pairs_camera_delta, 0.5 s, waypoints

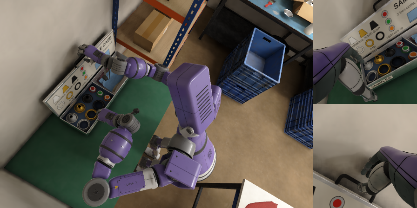R -388 -250 980, -74 -4 67, -49 -64 -59, 22, tips 15 28 124, 21 65 126, 4 65 125, -13 66 122. L -266 75 973, -37 30 88, 82 54 16, 57, tips 15 3 125, 15 -96 126, 6 -44 74, -10 -40 66. Base. Camera 1175, 25 -38 -89

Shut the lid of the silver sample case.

R: position x=-25 y=-1 z=+23 rotation rx=+0.0 ry=+0.3 rz=-0.9 thumb thumb_x=+0 thumb_y=+0 thumb_z=+0 index index_x=+0 index_y=+0 index_z=+0 middle middle_x=+0 middle_y=+0 middle_z=+0 ring ring_x=+0 ring_y=+0 ring_z=-1 | L: position x=+0 y=+0 z=+0 grip=-1 thumb thumb_x=+0 thumb_y=+0 thumb_z=+0 index index_x=+0 index_y=+1 index_z=+0 middle middle_x=+0 middle_y=+0 middle_z=+0 ring ring_x=+0 ring_y=+0 ring_z=+0 | base forward=+0 left=+0 turn_left=+0.0
